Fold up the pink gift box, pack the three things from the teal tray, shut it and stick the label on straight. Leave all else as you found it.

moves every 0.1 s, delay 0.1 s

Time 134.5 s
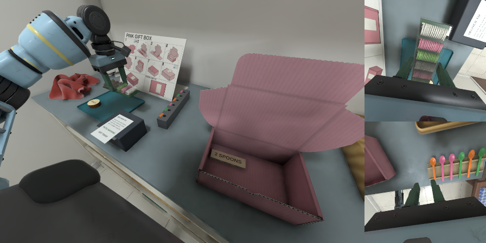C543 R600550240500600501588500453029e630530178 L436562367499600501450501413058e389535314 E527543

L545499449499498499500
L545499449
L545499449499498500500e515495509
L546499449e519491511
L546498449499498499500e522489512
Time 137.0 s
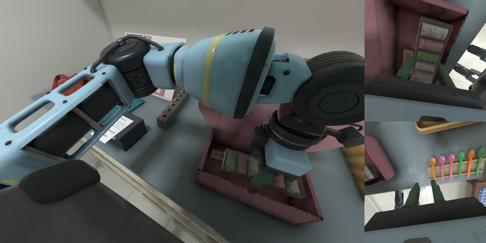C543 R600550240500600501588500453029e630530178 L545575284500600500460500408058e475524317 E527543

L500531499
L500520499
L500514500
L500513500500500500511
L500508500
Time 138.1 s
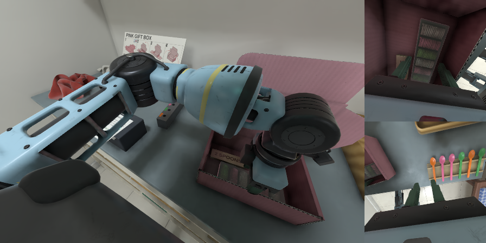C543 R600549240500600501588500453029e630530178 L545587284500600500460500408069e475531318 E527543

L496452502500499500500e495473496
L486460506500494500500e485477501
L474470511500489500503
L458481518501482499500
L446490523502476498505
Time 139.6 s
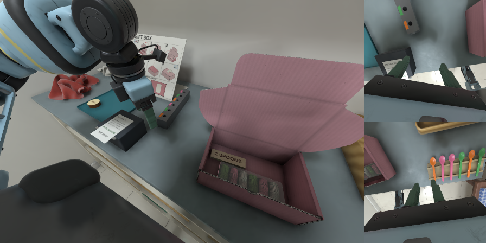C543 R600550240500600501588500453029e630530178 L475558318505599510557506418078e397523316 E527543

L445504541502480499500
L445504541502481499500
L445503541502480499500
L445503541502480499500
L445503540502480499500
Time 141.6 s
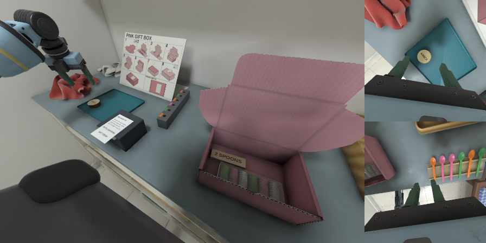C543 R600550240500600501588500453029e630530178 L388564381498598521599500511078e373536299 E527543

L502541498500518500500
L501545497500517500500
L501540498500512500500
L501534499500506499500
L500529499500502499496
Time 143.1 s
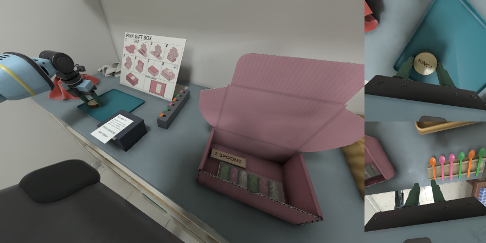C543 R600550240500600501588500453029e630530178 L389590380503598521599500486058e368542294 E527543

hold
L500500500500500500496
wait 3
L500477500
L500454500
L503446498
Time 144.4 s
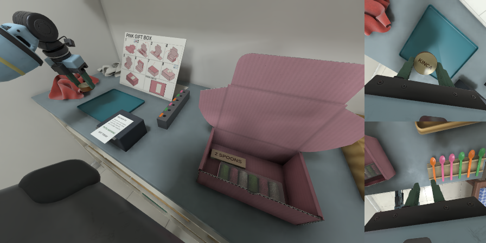C543 R600550240500600501588500453029e630530178 L396563375503598521599501484055e370539296 E527543

L553500462499503500500
L554500461499503500500
Re499500500 L554500461499503499500e503494504
L554500461499503499500
L555499461500504499500
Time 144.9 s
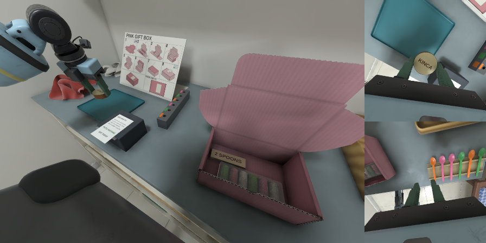C543 R600550240500600501588500453029e630530178 L421562357503598521598501480055e370538295 E527543

L555500461499504500500
L555500461499503499500e520486520
L555500461499503499500
L554499461499503499500
L554500461499503500500
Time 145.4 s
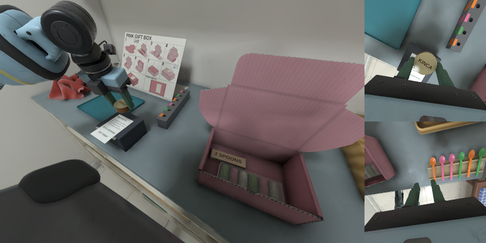C543 R600550240500600501588500453029e630530178 L450561336505598521597501474055e379532305 E527543

L555500462499503500500e545478528
L556500463499504499500e553475525
L557500466500503499500e557477523
L559501470500503499500e564479519
L561502476499503499500
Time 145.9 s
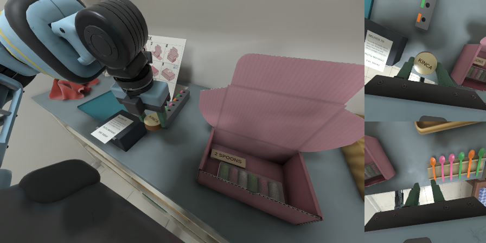C543 R600550240501600501588500453029e630530178 L483561314506598521595501468055e406520320 E527543

L563502481
L565503485499502499500
L565503487e567493498
L566503489500502499500e565494492
L566503489500502499500e563496487
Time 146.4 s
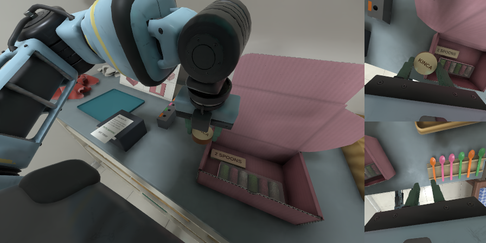C543 R600550240501600501588500453029e630530178 L517562303507598519593501464055e443514323 E527543

L566504489
L566504489500502499500
L566504490
L562503491500502499500
L539502494e531502480
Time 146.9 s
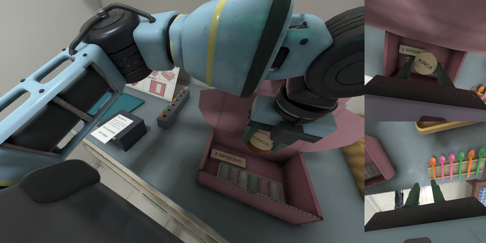C543 R600550240501600501588500453029e630530178 L549563298507598519592501462055e476514313 E527543

hold
L501500501
hold
hold
hold
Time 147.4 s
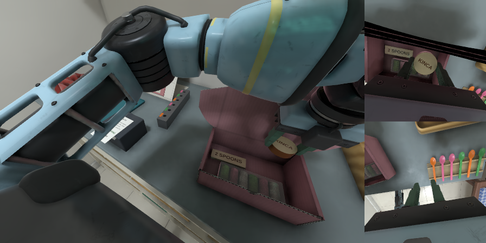C543 R600549240500600501588500453029e630530178 L562563295508598519592500460055e484515308 E527543

hold
L501500500
hold
hold
hold
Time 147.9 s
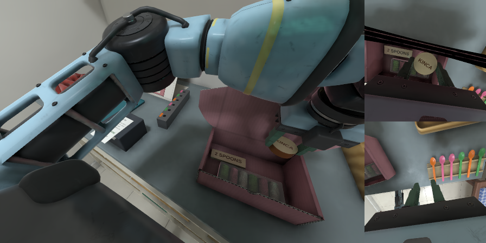C543 R600549240500600501588500453029e630530178 L563564295508598519592500460055e485515308 E527543

L500519499
L501538499
L502546499
L502543499e504521504
L501532498e503514502
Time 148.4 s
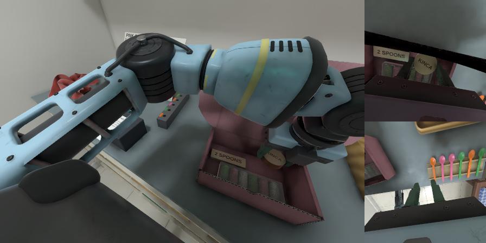C543 R600549240500600501588500453029e630530178 L563577295508598519592500460055e486522310 E527543

L500520499e502508501
L500514500
L500513500500500500511
L500508500
hold
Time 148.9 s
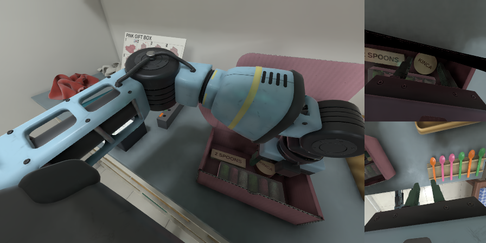C543 R600549240500600501588500453029e630530178 L564589295508598519592500460065e487528310 E527543

hold
L500497500
L500480500
L500461500
L499453501
L497454501e495475495
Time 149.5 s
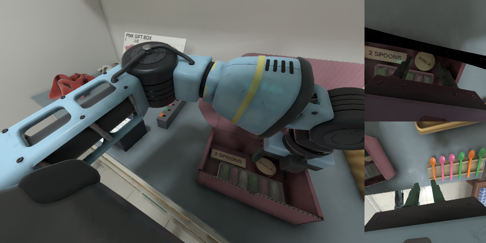C543 R600549240500600501588500453029e630530178 L564581295508598519592500460066e486524310 E527543

L490461502e490477499
L480469504e481482506
L467481506e471488514
L457490508e462492519
L451494509
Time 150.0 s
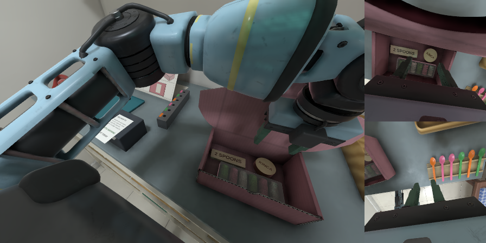C543 R600550240500600501588500453029e630530178 L557563296509598519592500460066e477514312 E527543

L448495509
L447496510
L447497510e449500513
L447497509e447499509
L447497509
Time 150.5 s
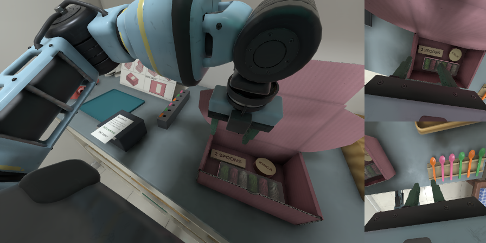C543 R600550240500600501588500453029e630530178 L530560301509598519592500460066e451513322 E527543

L447496510
L451497509
L469499505
hold
hold
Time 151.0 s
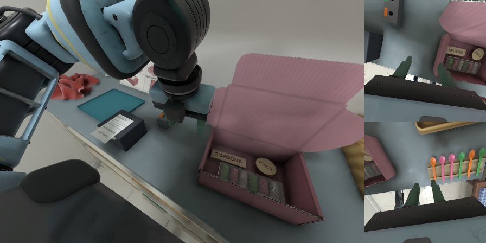C543 R600549240500600501588500453029e630530178 L503558306509598519592499460066e426515323 E527543

L501500500
hold
hold
L499500500
hold
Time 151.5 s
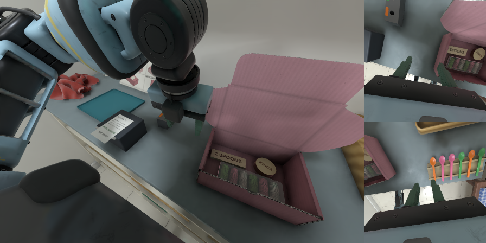C543 R600550240500600501588500453029e630530178 L502558306508598519592500460066e426515323 E527543

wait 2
R500499500 L500498500
R500494500e500497501 L500494500e501500501
R500488500e500492501 L500488500501500500500e503499502
R500484500e499487500 L500483500e503496503
R500479499e499482500 L500479500e503493502
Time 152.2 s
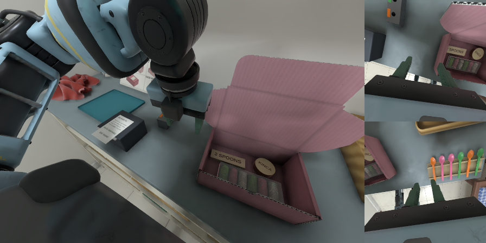C543 R600548240500600501588500453029e630530179 L502556306508598519592500460066e426516324 E527543

R500476500501500500500e499479500 L500476500e503490501
R499476500e498478500 L500477500e502487500
R500479500e498479499 L500479500e501485499
R500482500e499481499 L500481500e500486499
R500479500e498479499 L500479500501500499500e500484498
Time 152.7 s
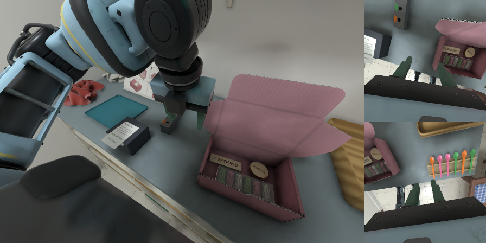C543 R601547242500600502588500453029e631530182 L503555309508598520592500460066e429521327 E527543

R500480500500500499500e498480499 L500481500e500484498
R499480499e498481499 L499480500e500484498
R499480499e498481498 L500479500e501483498
R500479500e498480498 L500479500e500482497
R500480500501500500500e498481498 L500480499e500483496
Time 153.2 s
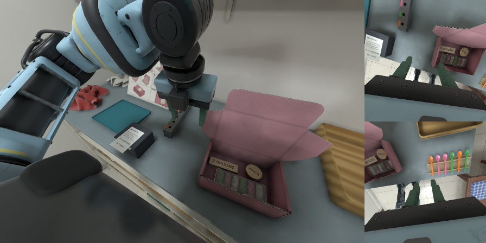C543 R603548246501600502588500453029e632531185 L505556313509597521592500460066e431524329 E527543

R500482500e498482498 L500482499e499483496
R500481499e497481498 L500480500e498481494
R500478499e497478498 L500478500e498480493
R500478500e496476497 L500478499501500500500e498480492
R500478500e495477497 L499478499e498481491
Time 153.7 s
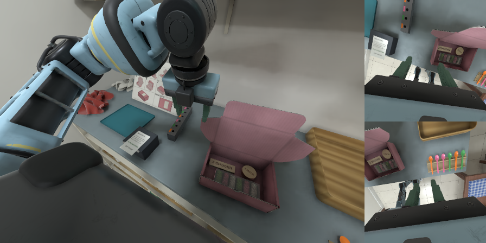C543 R606550252501600503588500453029e634533190 L508557319509597521592500460066e434527333 E527543

R500479500e494477497 L500479500e497481490
R500482500e494479496 L500482501499499500500e497483489
R500487501499500500500e493481496 L500488501e497488489
R501493501e493485496 L501493501499500500500e498493489
R501499502499500501500e496493498 L501499502499500501500e501502494
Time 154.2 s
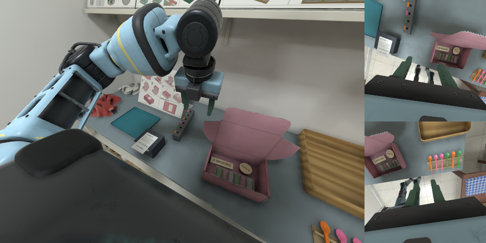C543 R611552261501600503588500453029e635534198 L513560328509597521592500461066e437531337 E527543

R501503502499500501500 L501503501499500501500
hold
L500497500
hold
hold
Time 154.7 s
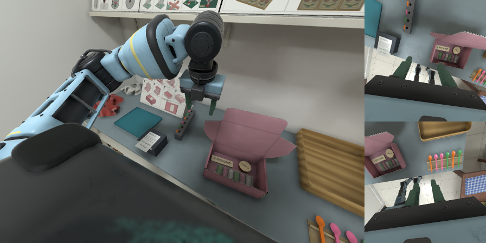C543 R614556267500600501588500453029e637536202 L516564333508598519592500461066e440536340 E527543

B498497500
B493491500
B487483500
B481476500
B478472500
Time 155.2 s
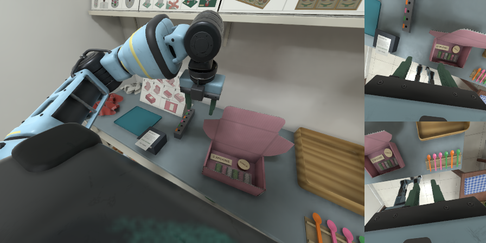C543 R614556267500600500588500453029e637536201 L516565333508598519592500461066e440536339 E527543

B478471500
B480474500
B484480500
B491488500
hold
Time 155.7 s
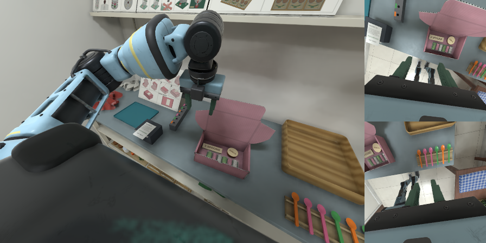C543 R614556267500600501588501453029e637537202 L516564334508598519592500461066e440536339 E527543

hold
R490505531509486503503e499497506 L498507515501514496496e480499499 B500500500
R482510555518472506504e499501515 L498511523503529491500e464507498
R478510562522467507500e499508521 L497511526504535489496e460518497
R477509563523467508500 L497512528504535489500e464523495
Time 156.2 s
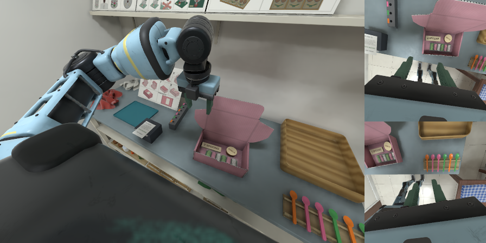C543 R611558275496599510594507466033e637536205 L515566337515597519585497448062e432536339 E527543

R477510565523466508500 L497514531504534489496e468523494
R478510564522467508503 L498516532504534489500e473522493
R477510561522468507500 L498519532504534490496
R477508558523468507500 L498519533505533490500
R478510556521469507500 L499524534504531490496
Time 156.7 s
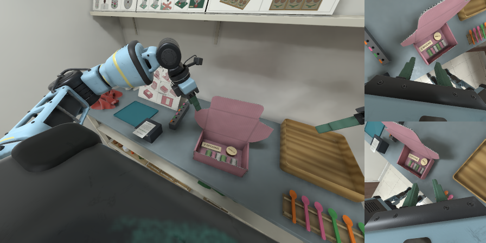C543 R598563313463585538589521540036e634545222 L514575355545589504528490405050e417549337 E527543

R478509555521470508504 L500525535504530490500
R480507549519473507500 L500524534504528491496
R483507541516477505500 L499523531503524492500e523520504
R485505537515479505500 L500521529503522493500e529517505
R488505527511484504500 L500517522503516495500
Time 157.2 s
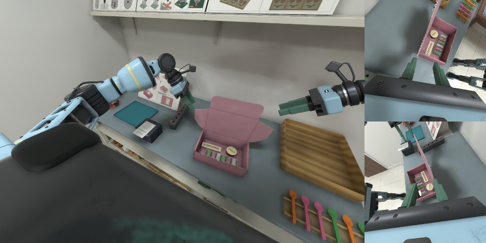C543 R588567340432564537553508584040e622556246 L514588374556581481474496404042e423560337 E527543

R494503513505493502500 L500507510502507498500
R499499502 L500500502
R500499498
hold
hold
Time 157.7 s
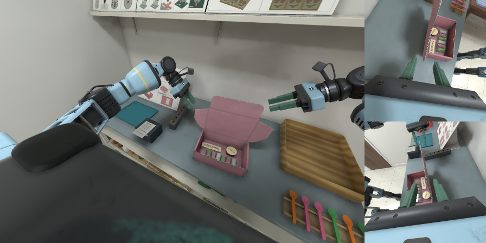C543 R585568347425557533540500592040e615556255 L514592379556579475460500408042e430562339 E527543

hold
R500500501 L500500501
L500500500
hold
hold
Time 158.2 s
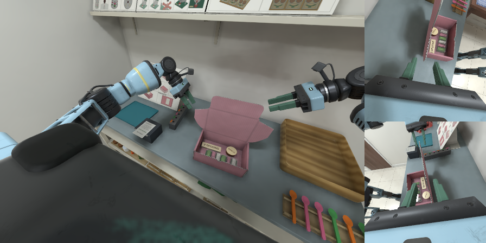C543 R585568347425557533540501591040e615556255 L514592380556579475460499408042e430562338 E527543

hold
R487510509
R474520518500499500496 L502503500500500500496
R471522519499499500500 L511518497498499501500
R476518514499500500496 L521532494497498501496
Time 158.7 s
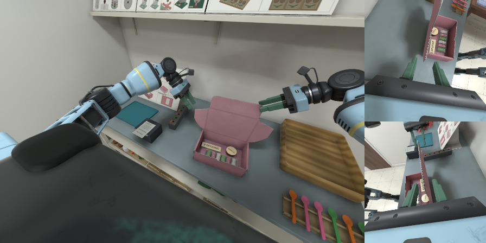C543 R578574352425557532539501592036e611558259 L515594379556579475461499408038e430562338 E527543

R480516510 L525534491498499501496
R483514507500501500496e493504504 L520527491
R489508504e497501502 L511514495500500500496
R496502501500500500496
L500501500500500500496
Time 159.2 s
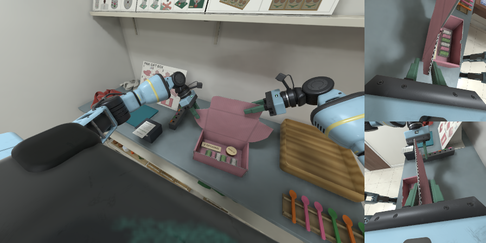C543 R569580357425558532540502592028e605561263 L524607376555579474462496408030e437569338 E527543

R500500500501500500496
L500500500500500500496
R501500500500500500496
L500500500500500500496
R500499500500500500496
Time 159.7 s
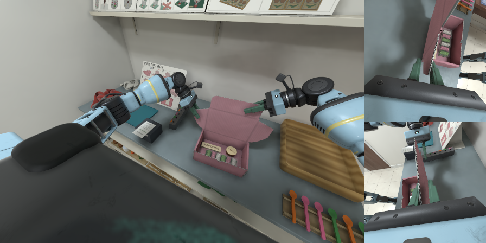C543 R569580357425557532540501592016e606561263 L524607376555579474462496408018e437569338 E527543

L500500500500500500496
R500500500500500500497
L500500500500500500496
R500500500500500500497
L500500500500500500497
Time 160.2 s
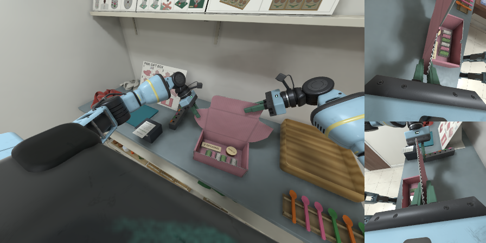C543 R569580357425557532540501592003e606561263 L524607376555579474462496408009e437569338 E527543

R500500500500500500497
L500500500500500500497
hold
R500500501500500500506
R500501500502500499500 L500500500500500499506
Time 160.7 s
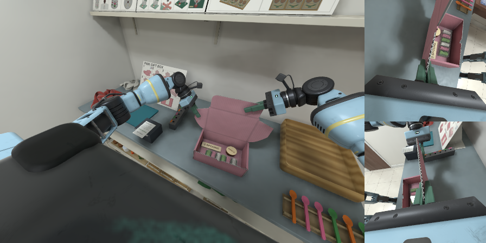C543 R569580356425557532540501592002e606561263 L524607376555579474462496408002e437569338 E527543

R499501498511500495500
R498501495521500491500
R497502492530500487500
R497504491537500485500
R496506491542500483500e523528458
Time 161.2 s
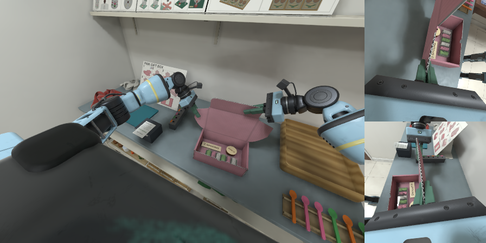C543 R568581354433554552537464586003e614567253 L524607376556579474461497408002e437569338 E527543

R496508490545500481500
R496509491544499482500
R497510493540499483500
R497510495536499485500
R498509497529499488500
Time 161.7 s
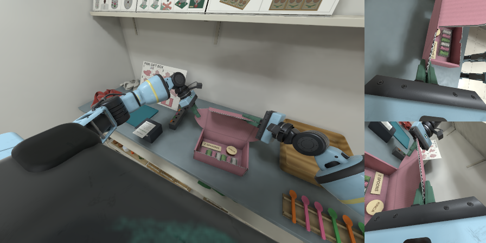C543 R566586350447520582514406531003e620584233 L524607376556579474461497408002e437569338 E527543

R498508499522500490500e479537490 L500500500499499501500
R498507500519500491500e466546491
R499508500518500492500e460545493
R499508500516500493500
R499505500507500497500
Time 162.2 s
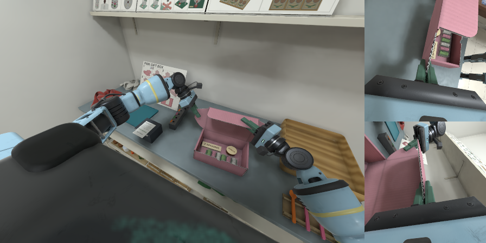C543 R566589349447494585496400491003e607605227 L524607376556579475462497408002e436569338 E527543

R499500501493500503500
R500497501484500506500
R500496500481500507500 L500500500
R500495500479499509500
R500494501477499510500e510482511
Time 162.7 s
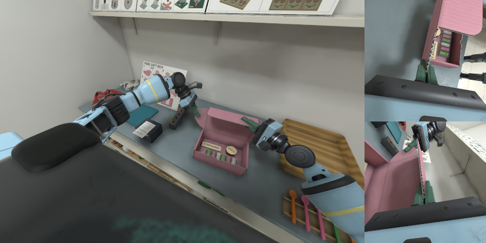C543 R566587349448506585505401510003e613598228 L524607376556579474462497408002e437569338 E527543

R501493502475499511500e502489514
R501493503474500511500e501486517
R501493504474500512500e499484520
R501494504475500511527e498482521
R501496503483500507500e499487515
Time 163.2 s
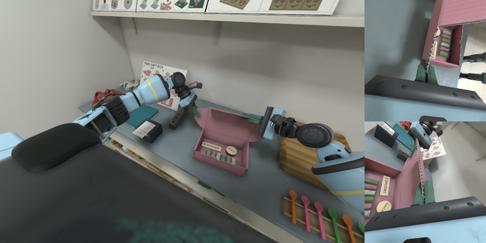C543 R566584351443534575524420555003e616589237 L524607376556579474462496408002e437569338 E527543

hold
hold
R501497498501500500507
R512491486
R525485473499500500503
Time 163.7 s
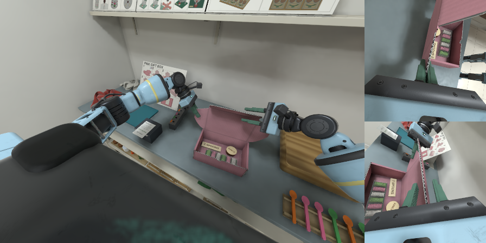C543 R567582350442539571527427563037e616585240 L524607376556579474462496408002e437569337 E527543

R532488472494501501500
R533496480487502502500
R534508492478502502500
R535518501470503502500
R535522504466504503500
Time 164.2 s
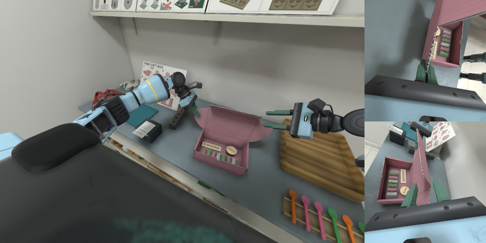C543 R585581340443555561531445578040e624579233 L524607376556579474462497408002e437569338 E527543

R534520503466505503500
R529516502471504502500
R524513501477503501500
R521512501480503500500
R515509501485502500500
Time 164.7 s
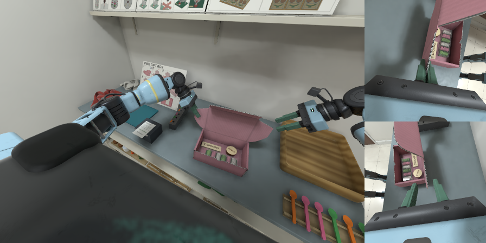C543 R601590341442576529539494592040e618565249 L524607376556579474462496408002e437569337 E527543

R507504500493501500500
R502502500
hold
hold
hold
hold
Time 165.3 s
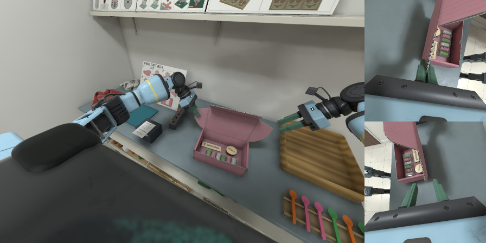C543 R604591341443579523540503592040e613561256 L524607376556579474462496408002e437569338 E527543

R500500499 L500499499
hold
hold
hold
R488517507498501500497
R477533513498502500496
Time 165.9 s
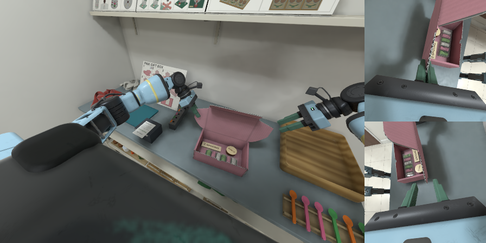C543 R604591341443579523540503592040e614561255 L524607376556579474462497407002e436569338 E527543

R474537513499502501496
R480527509500501500500
R488515504500500500496e495504502
hold
R500500500500500500496
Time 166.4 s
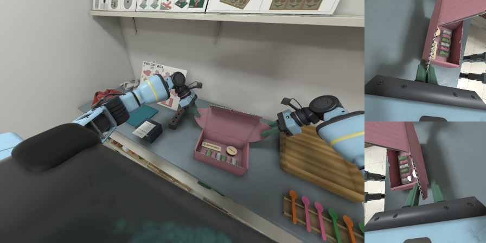C543 R593606346443579522542505591029e608567259 L524607375556579474462496408002e436569337 E527543

R500501500 L500501500
R500501500500500500496
hold
R500500500500500500496
hold
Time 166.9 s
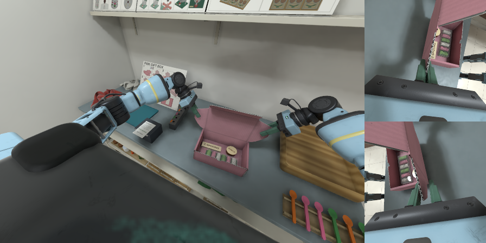C543 R593606346443579522542505591021e608567259 L524607376556579474462496408002e437569338 E527543

R500500500500500500496
hold
R500500500500500500497
hold
R500500500500500500497
